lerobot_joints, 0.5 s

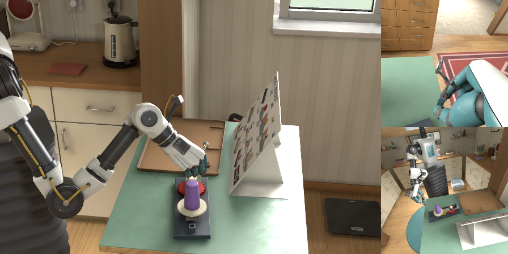R joints 15 21 118 -4 -97 70, 484 -371 238, 35 18 -92, 45 -89 0, 0, tips 16 36 124, 16 55 125, 7 45 63, -10 43 56, -22 41 51. Torso joints 447. Base. Camera -62 -1547 1130, 35 79 -50, 91 -40 0
{"j1.pos": 14.9, "j2.pos": 20.6, "j3.pos": 117.8, "j4.pos": -4.2, "j5.pos": -97.4, "j6.pos": 70.1, "grip.pos": 0, "thumb_x.pos": 16.0, "thumb_y.pos": 36.2, "thumb_z.pos": 123.6, "index_x.pos": 16.2, "index_y.pos": 54.9, "index_z.pos": 125.4, "middle_x.pos": 6.6, "middle_y.pos": 44.6, "middle_z.pos": 62.9, "ring_x.pos": -10.5, "ring_y.pos": 43.4, "ring_z.pos": 55.6, "little_x.pos": -22.0, "little_y.pos": 41.4, "little_z.pos": 50.9, "t1.pos": 446.8, "forward.pos": 0.0, "left.pos": 0.0, "turn_left.pos": 0.0}

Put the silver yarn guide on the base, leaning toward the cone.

{"j1.pos": 14.5, "j2.pos": 21.4, "j3.pos": 117.7, "j4.pos": -3.5, "j5.pos": -97.1, "j6.pos": 70.6, "grip.pos": 0, "thumb_x.pos": 17.1, "thumb_y.pos": 57.2, "thumb_z.pos": 115.5, "index_x.pos": 21.2, "index_y.pos": 30.9, "index_z.pos": 114.4, "middle_x.pos": 6.5, "middle_y.pos": 44.6, "middle_z.pos": 62.9, "ring_x.pos": -10.7, "ring_y.pos": 43.7, "ring_z.pos": 55.3, "little_x.pos": -21.2, "little_y.pos": 40.5, "little_z.pos": 51.6, "t1.pos": 446.8, "forward.pos": -4.2, "left.pos": -7.7, "turn_left.pos": 0.0}
